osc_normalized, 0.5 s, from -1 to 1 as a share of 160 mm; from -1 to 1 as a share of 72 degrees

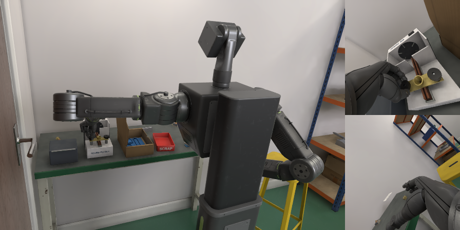R 288 -261 90, 96 28 6, 28 -96 4, 81, tips 13 -10 103, 18 89 104, 3 90 105, -11 90 102, -24 88 86. L 480 408 100, -2 -1 -100, -96 -27 2, 16, tips 12 -26 104, 20 -55 105, 5 -54 104, -8 -34 48, -18 -35 43. Base. Camera -693 540 653, 85 -41 -34, -40 -91 8

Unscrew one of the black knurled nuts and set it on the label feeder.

[0.000, 0.000, 0.000, 0.000, 0.000, 0.000, -1.00, 0.000, 0.000, 0.000, 0.000, 0.000, 0.000, 0.000, 0.000, 0.000, 0.000, 0.000, 0.000, 0.000, 0.000, 0.000, 0.004, -0.008, -0.009, -0.003, 0.005, 0.651, 0.98, 0.003, 0.007, 0.004, 0.000, -0.007, 0.000, 0.000, -0.006, 0.004, 0.001, -0.007, -0.006, 0.000, 0.000, 0.000, 0.000, 0.000, 0.000]
